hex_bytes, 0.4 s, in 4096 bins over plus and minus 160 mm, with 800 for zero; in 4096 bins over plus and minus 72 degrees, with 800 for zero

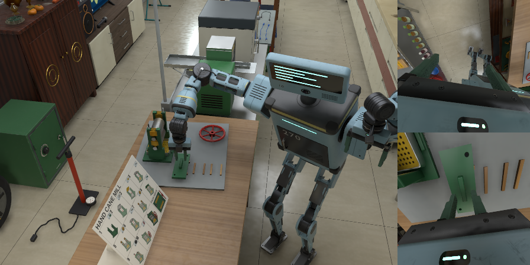R -135 1302 1450, 0 100 1, 100 0 -7, 34. L 551 897 989, 0 100 0, -76 0 65, 110. Base. Camera 1390, -2 62 79, 100 3 0

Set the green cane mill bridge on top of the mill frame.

7EE80F8228007F981DB1A800800800800800800000800800800
